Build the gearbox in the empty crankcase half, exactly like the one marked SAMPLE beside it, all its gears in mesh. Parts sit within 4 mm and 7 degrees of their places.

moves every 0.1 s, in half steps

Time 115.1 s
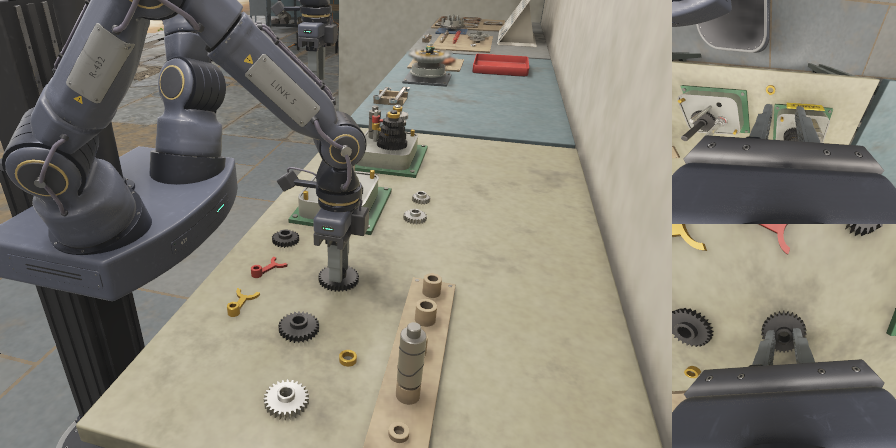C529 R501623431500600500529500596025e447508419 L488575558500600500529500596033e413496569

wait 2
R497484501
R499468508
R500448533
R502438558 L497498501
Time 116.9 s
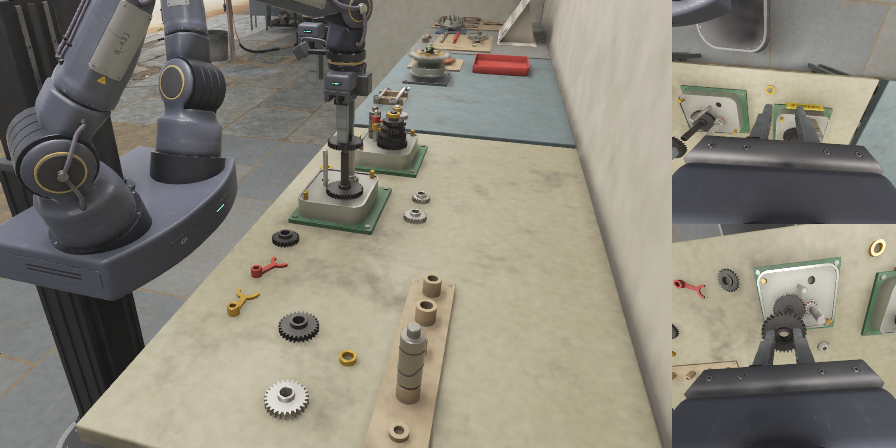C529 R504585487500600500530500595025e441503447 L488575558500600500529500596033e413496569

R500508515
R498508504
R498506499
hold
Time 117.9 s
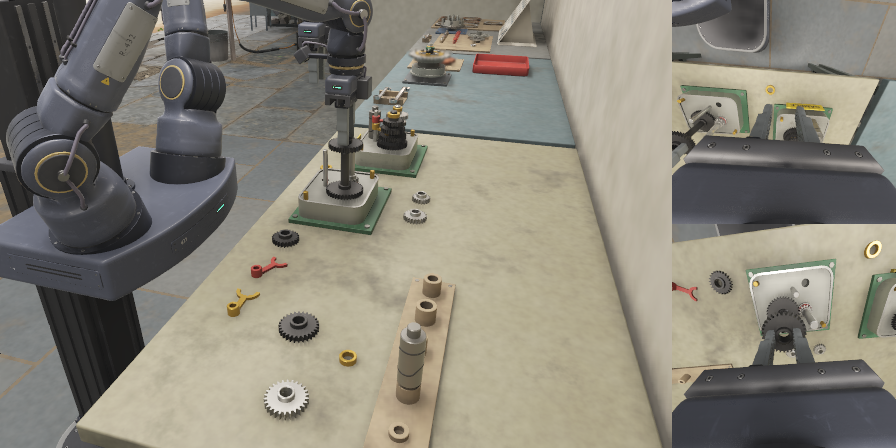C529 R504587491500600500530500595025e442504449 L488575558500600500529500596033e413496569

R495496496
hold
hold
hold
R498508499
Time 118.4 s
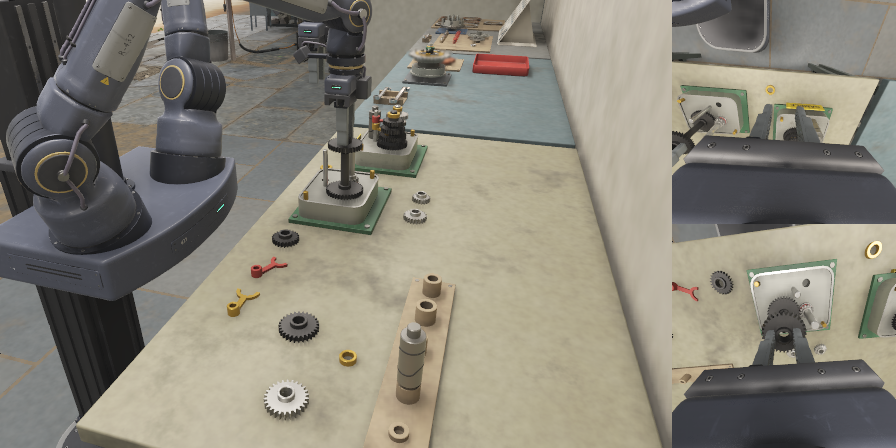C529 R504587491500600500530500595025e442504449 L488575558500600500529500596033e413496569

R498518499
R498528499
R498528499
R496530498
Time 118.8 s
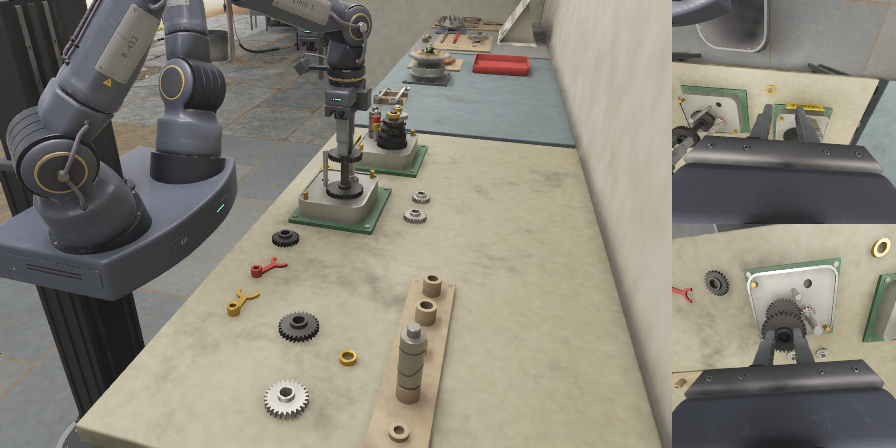C529 R504593491500600500530500595025e443505450 L488575558500600500529500596033e413496569

R496528498
R496530498
R499530497
R498534499
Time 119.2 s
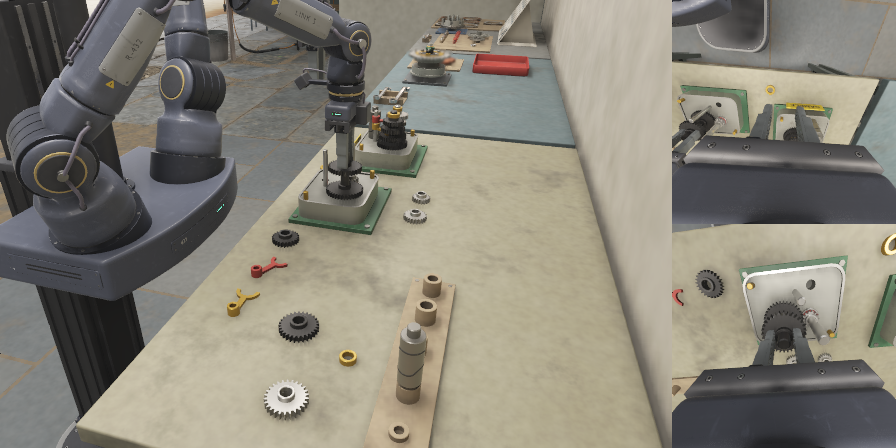C529 R504600491500600500530500595025e445507450 L488575558500600500529500596033e413496569

R498538499
R496534498
R496524498
R496512498
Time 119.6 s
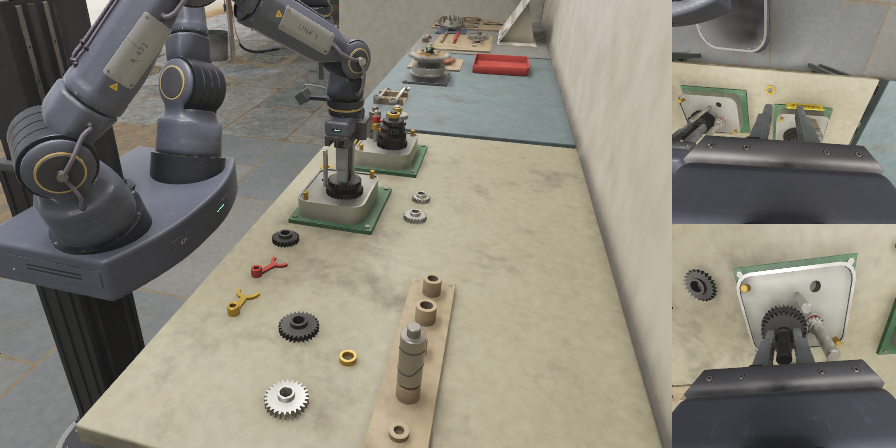C529 R504607491500600500530500595025e448509452 L488575558500600500529500596033e413496569

R498502499
hold
hold
R498498499
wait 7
R498498499500500500512
hold
hold
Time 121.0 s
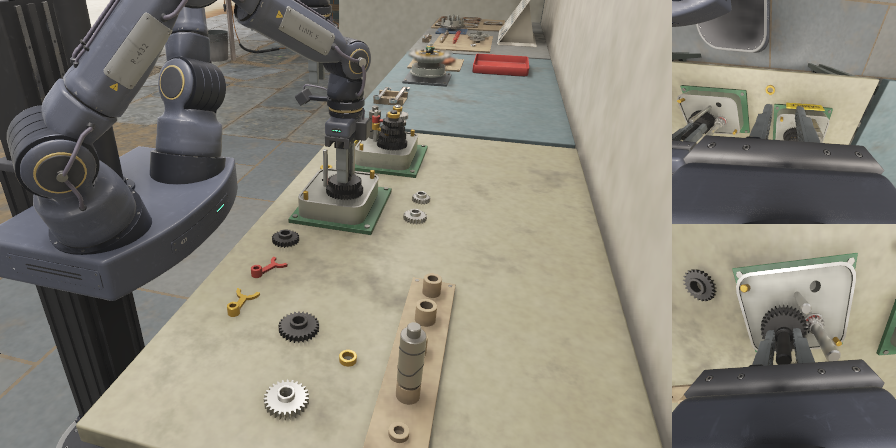C529 R504607491500600500530500595025e448509452 L488575558500600500529500596033e413496569

hold
hold
hold
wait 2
R496484498 L508504488500500500503
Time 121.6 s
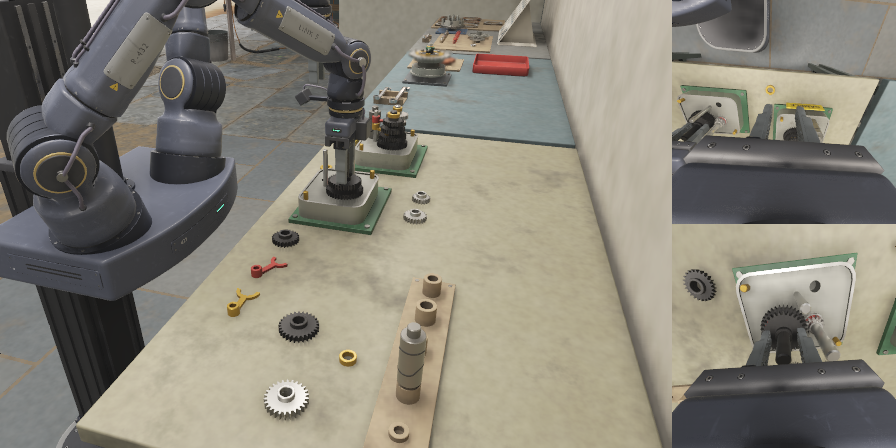C529 R504607491500600500530500595037e448509452 L488575558500600500529500596033e413496569

R496466498 L520512476
R499436497 L540524459
R497418492 L555534446
R487420475 L567542434
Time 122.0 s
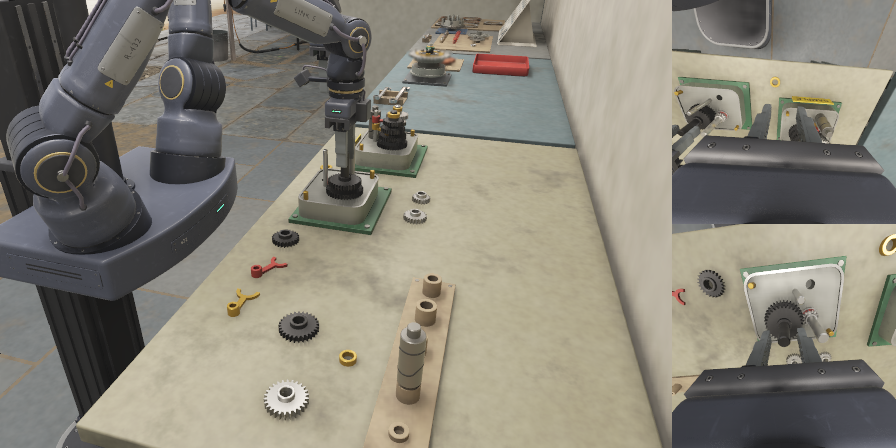C529 R504596490500600500530500595037e444506450 L496580551500600500529500596036e424493563

R477442450 L572546427
R465480423 L574548424499500497500
R458510404 L574548424
R453520395 L574546428
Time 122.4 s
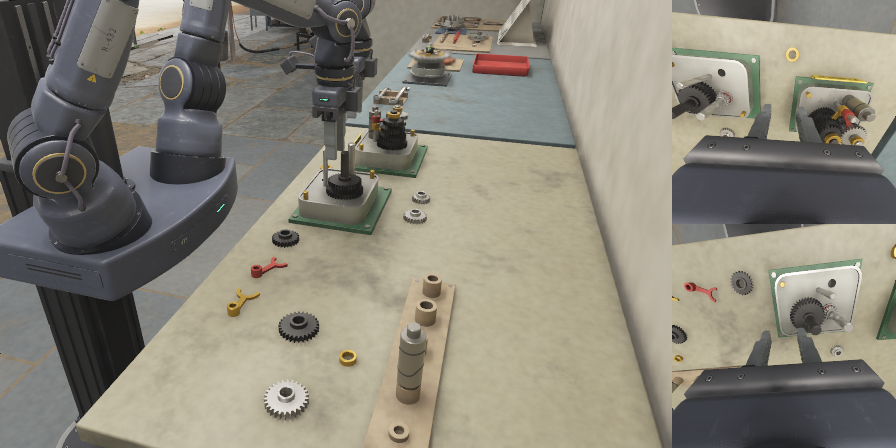C529 R498590476500600500530500595037e436499439 L511590536500600500529500596036e445492551

R452512393 L574546428
R451508390 L575546426
R453508391 L576546425
R452508393 L575546426
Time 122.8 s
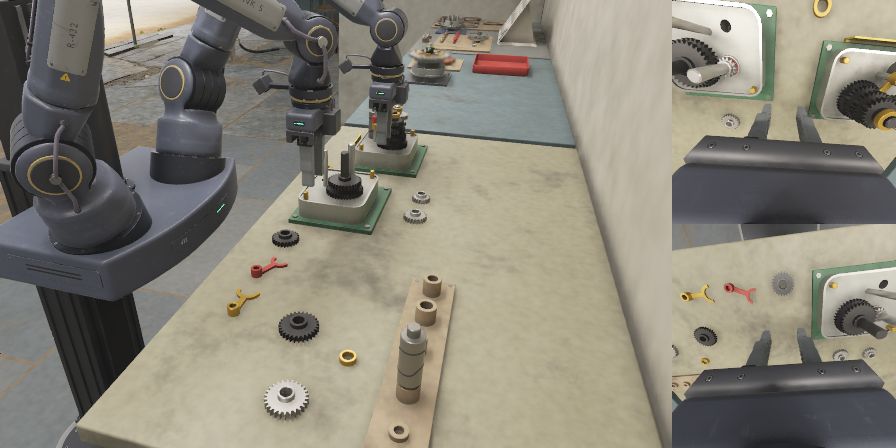C529 R488593454500600500530500595037e426494426 L527600521500600500529500596036e463498537

R452506393 L575548426
R452506393 L569550435
R453508391 L562552440
R452508393 L542544460
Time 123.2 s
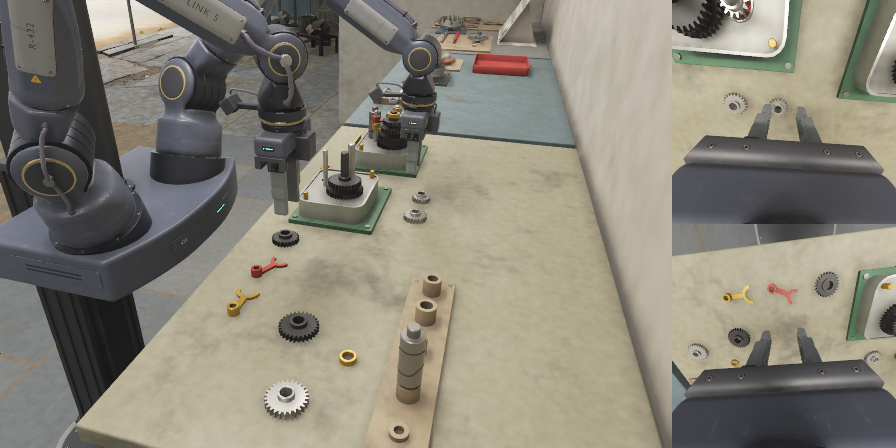C529 R479594432500600500530500595037e415492416 L542611508500600500529500596036e478509526

R452508393 L523536478
R454506398 L508522493
R457506406 L501514498
R469504429 L498506499
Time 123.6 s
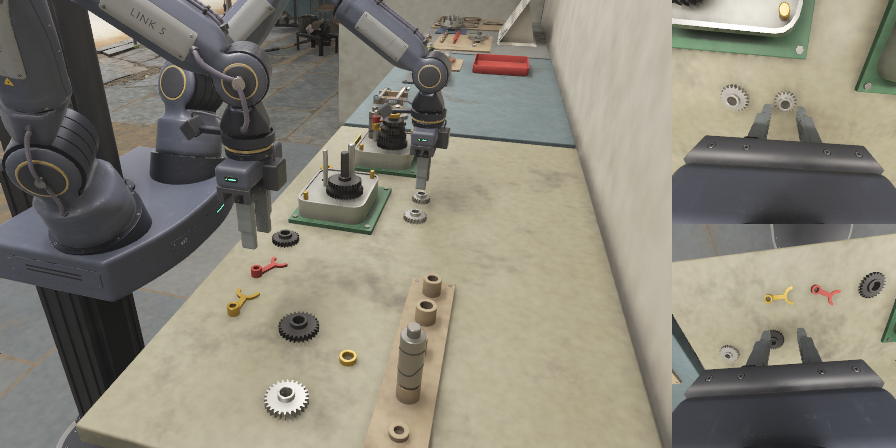C529 R470596411500600500530500595037e406492410 L545616504500600500529500596036e483513523

R478502453 L497504501
R487500475
R493500486
R497500492
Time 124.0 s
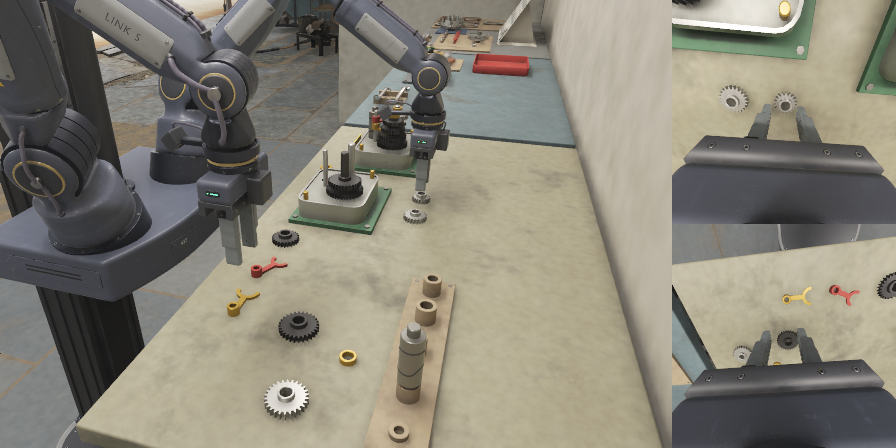C529 R467596404500600500530500595037e403492408 L545617504500600500529500596036e483514523

R497500497
hold
R497498501
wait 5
R498500504
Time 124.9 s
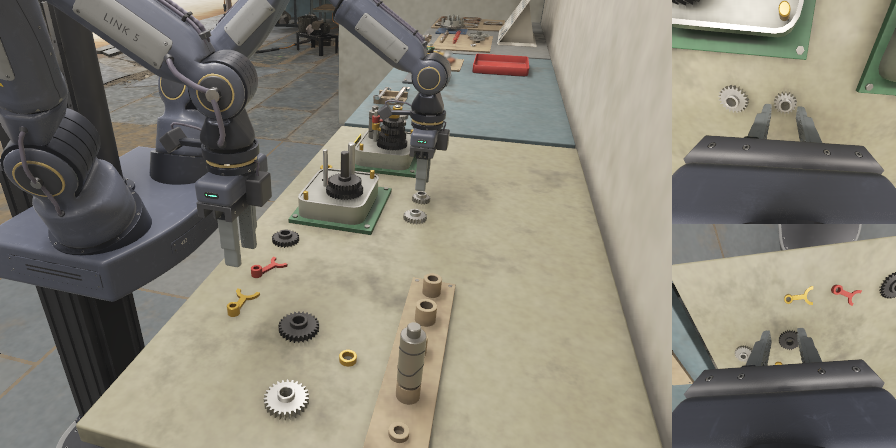C529 R467597403500600500530500595037e403492408 L545617505500600500529500596036e483514523

hold
hold
hold
L498510504
L498522504
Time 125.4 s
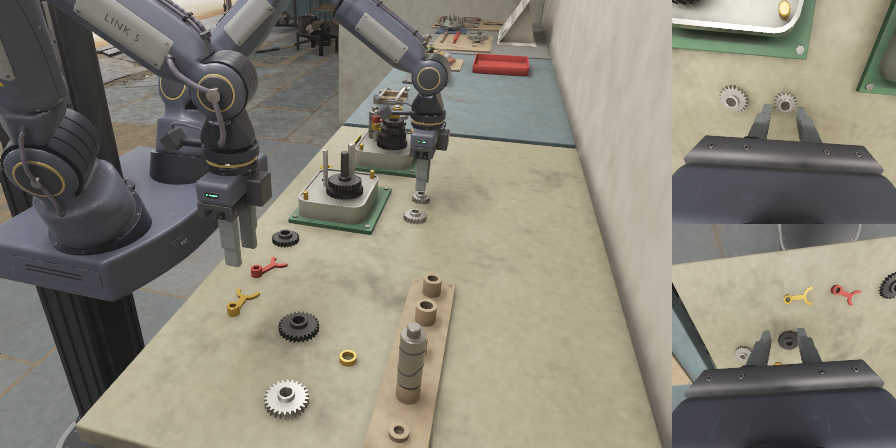C529 R467597404500600500530500595037e403492408 L545617505500600500529500596036e483514523

L498530504
L499526502
L499516502
hold
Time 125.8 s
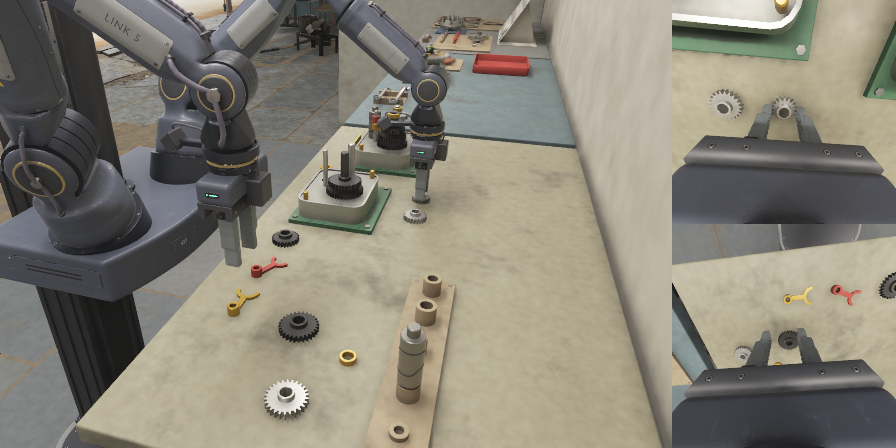C529 R467597404500600500530500595037e403492408 L545623505500600500529500596036e485516523

hold
hold
L497498501500500500464
hold
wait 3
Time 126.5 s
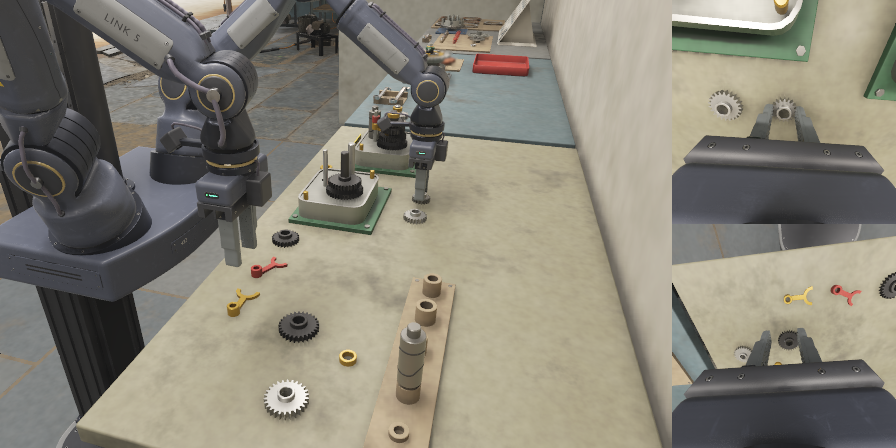C529 R467597404500600500530500595037e403492408 L545623505500600500529500596025e485516523

hold
hold
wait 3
L497486501
L494470499
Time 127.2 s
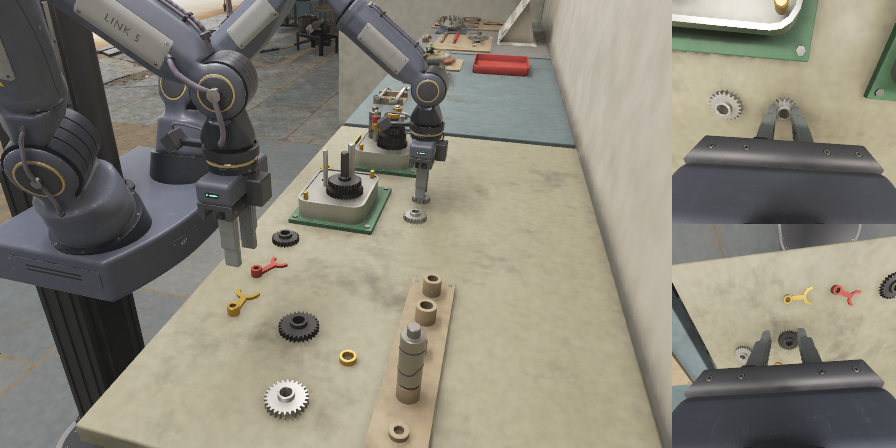C529 R467597404500600500530500595037e403492408 L545623505500600500529500596021e485516523

L477448498
L459432499500498500500
L439422499500494500500
L427422496500492500500
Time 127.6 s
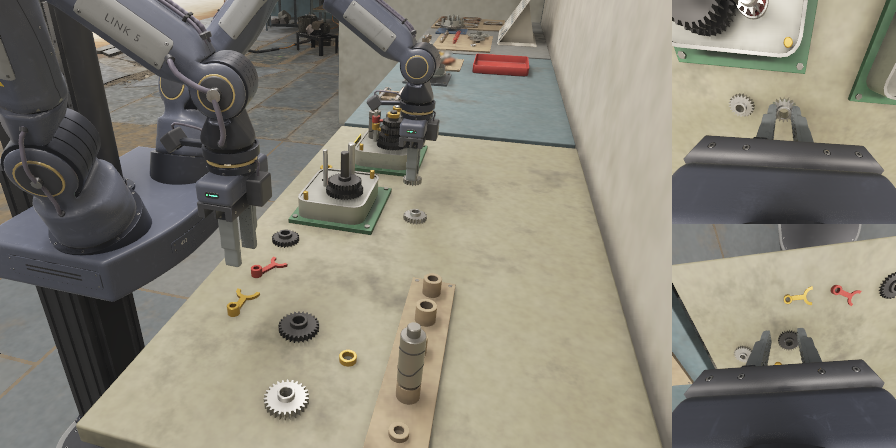C529 R467597404500600500530500595037e403492408 L539612505501600500528500596021e476507526

L423422496502490501500
L420422497501490503500
L420422497499490502500
L420426497499490502500
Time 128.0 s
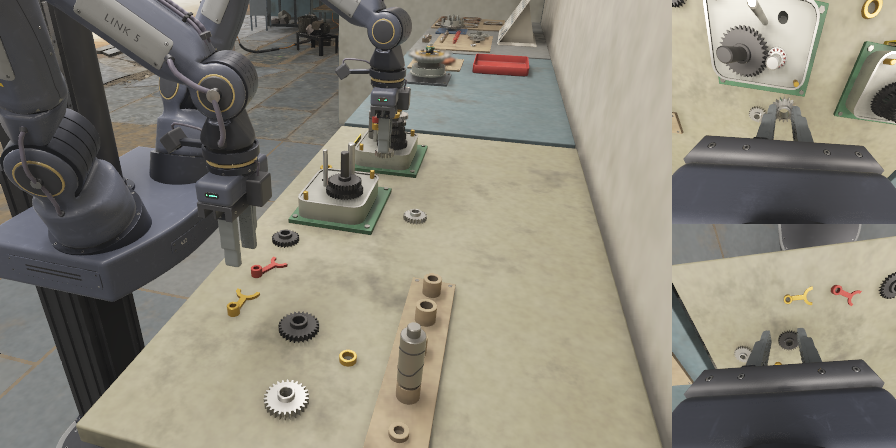C529 R467597404500600500530500595037e403492408 L522594504500600500521500598021e460496532

L425438497500492500500
L432454495502494501500
L451480497502496501500
L468500499
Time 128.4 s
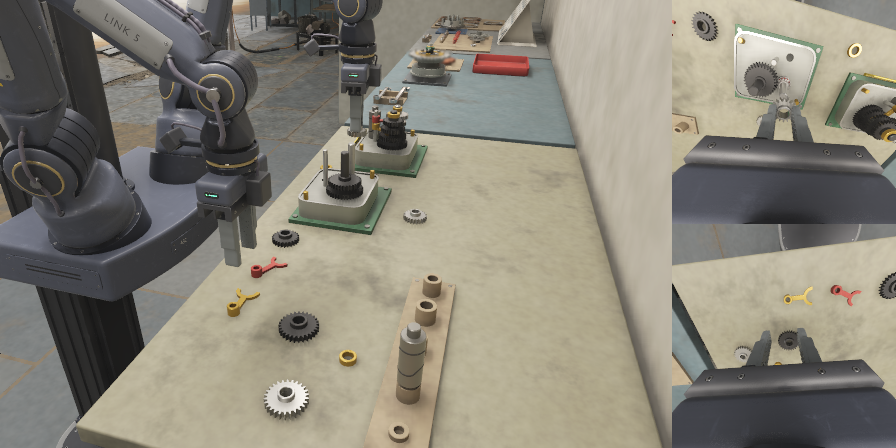C529 R467597404500600500530500595037e403492408 L509585503500600500516500599021e448491539

L485510500
L494510499
hold
L499504502
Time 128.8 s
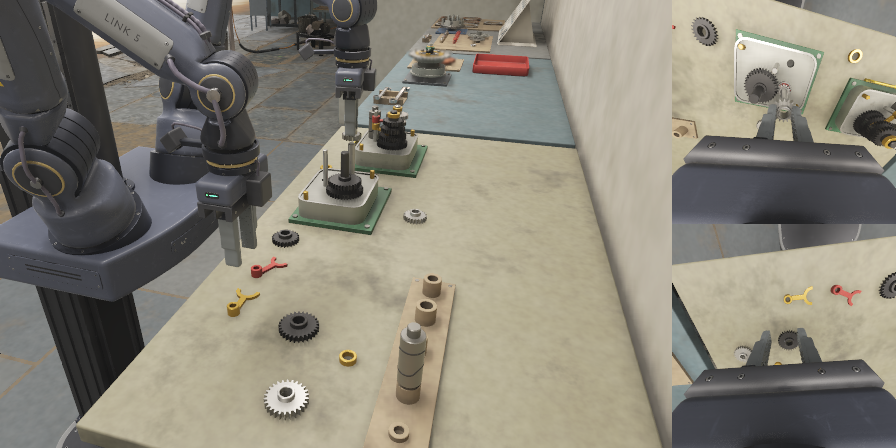C529 R467597404500600500530500595037e403492408 L507587503500600501516499599021e448491539

hold
hold
hold
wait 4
L497510501498498499500
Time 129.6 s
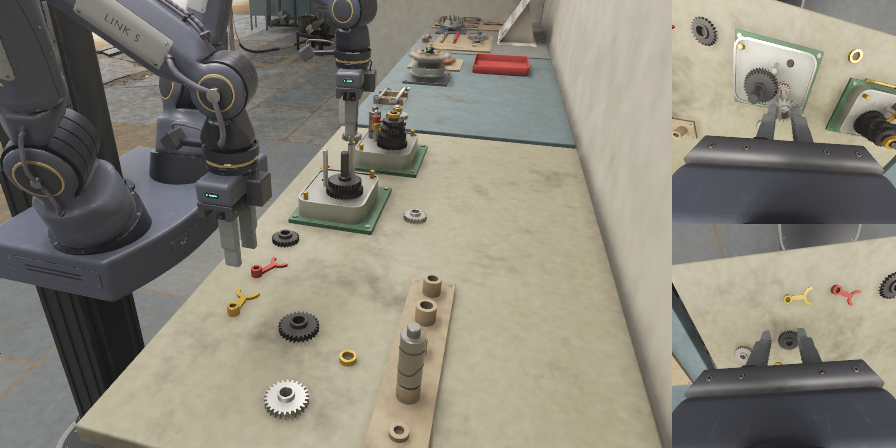C529 R467597404500600500530500595037e403492408 L507588503500600500516500599021e448491539

L497520501
L497528501
L499528502
L499530502
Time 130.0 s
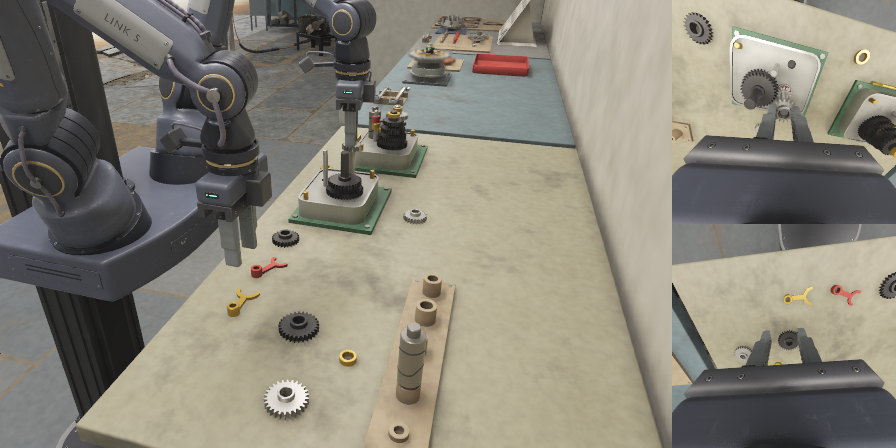C529 R467597404500600500530500595037e403492408 L507593503500600500515500599021e450492537

L497530501e514504480
L497532501
L497530501
L497536501
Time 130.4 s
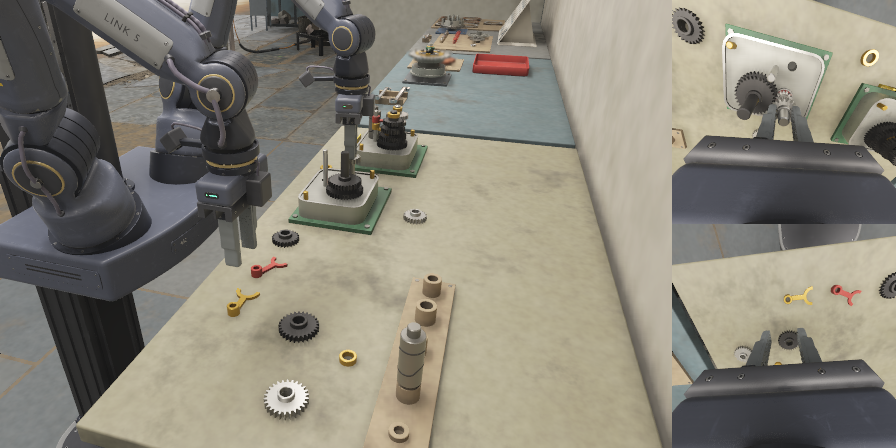C529 R467597404500600500530500595037e403492408 L507600503500600500515500599021e453493534

L497538501
L499534502
L499524502
L497514501
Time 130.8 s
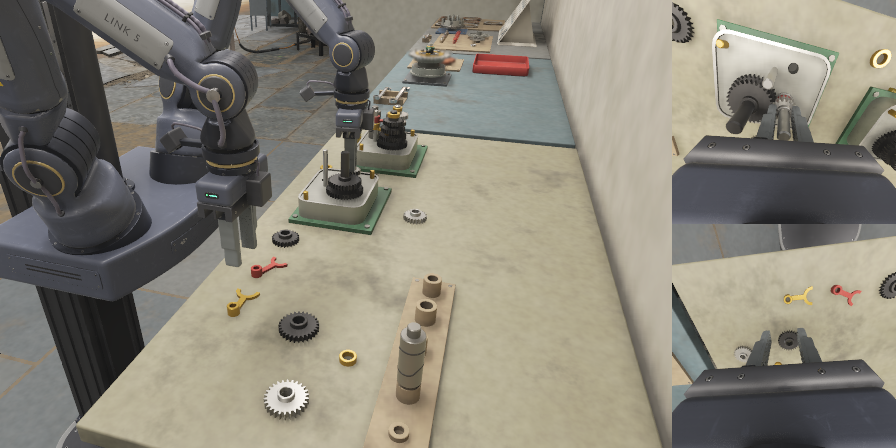C529 R467597404500600500530500595037e403492408 L507607503500600500515500599021e456494531

hold
hold
hold
L499498502
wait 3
L497498501500500500512
hold
hold
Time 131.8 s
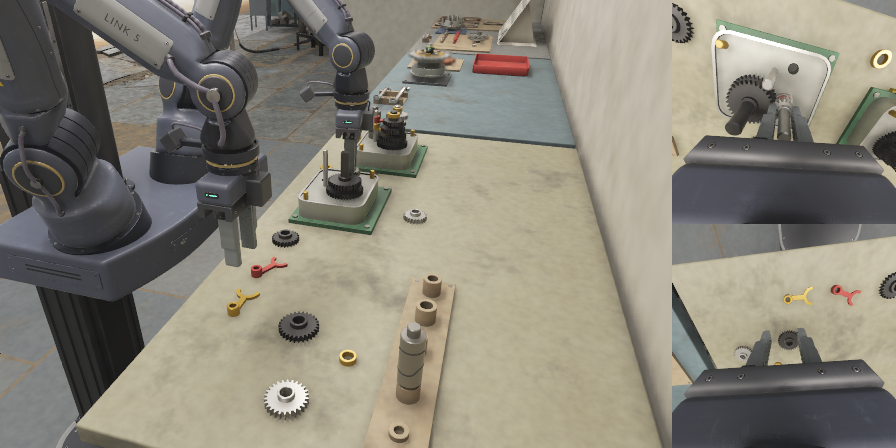C529 R467597404500600500530500595037e403492408 L507607503500600500515500599021e457494531

hold
hold
hold
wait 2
R495496502500498500496 L498486499
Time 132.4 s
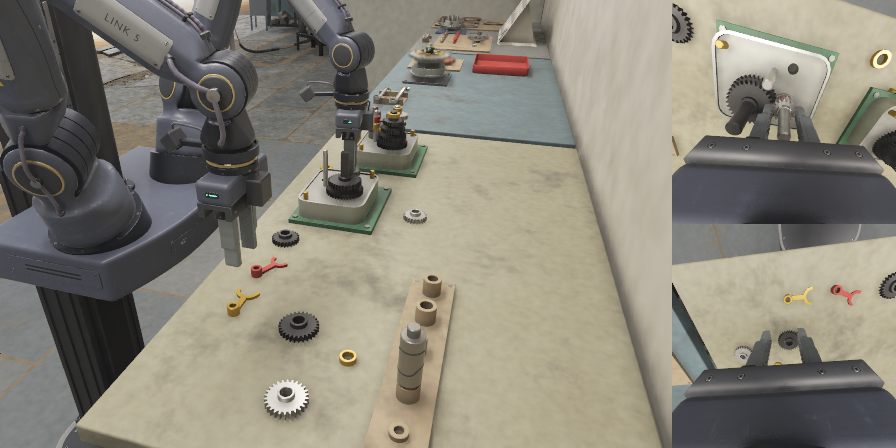C529 R467597404500600500530500595037e403492408 L507607503500600500515500599033e456494531

R491496505500496500500 L498468499
R490502507500486500500 L498438499
R492512507500474500500 L498416505
R492518507500466500500 L490408526500502500500
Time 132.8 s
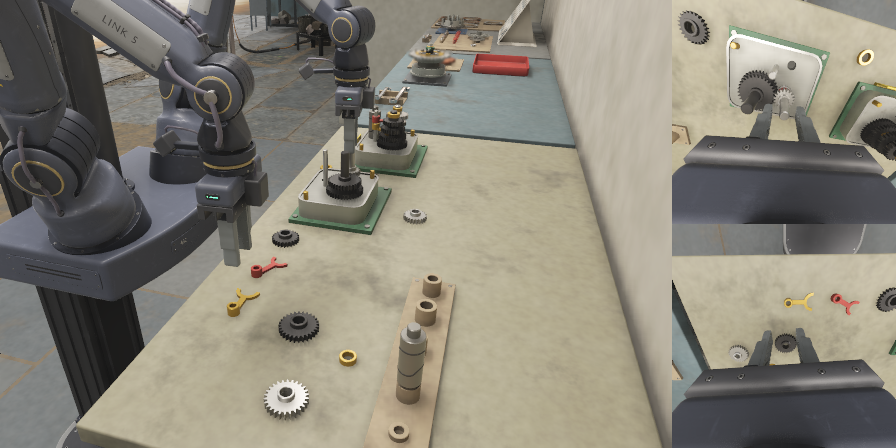C529 R465598405499600500517500598033e403492408 L507593503500600500515500599033e451492536

R490518507500462500500 L480414554
R490518507501462498500 L471440583502506501500
R490520507501462498500 L465464601502508501500
R492520507500462500500 L462478608500510500500
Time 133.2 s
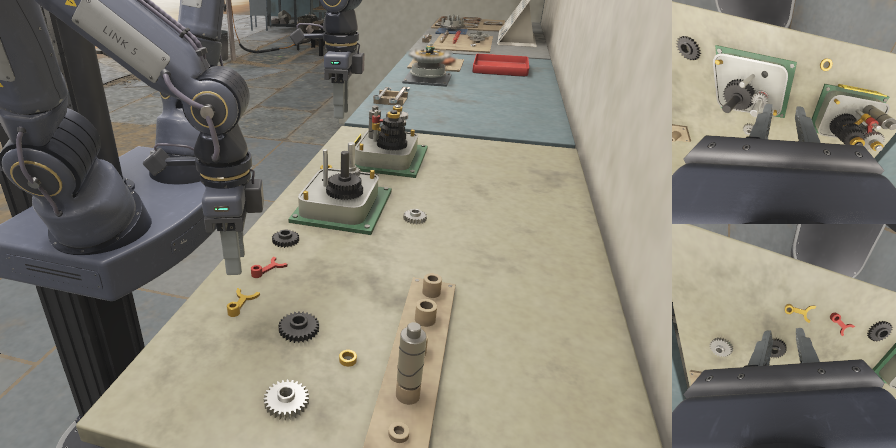C529 R464602406500600501490499600033e404493407 L501582521500600500520500598033e439491551

R492520507500462500500 L461478610500510500500
R491520505498462499500 L461478610502510501500
R491520505498464499500 L460480607502510501500
R491518505500464500500 L463482602502508501500
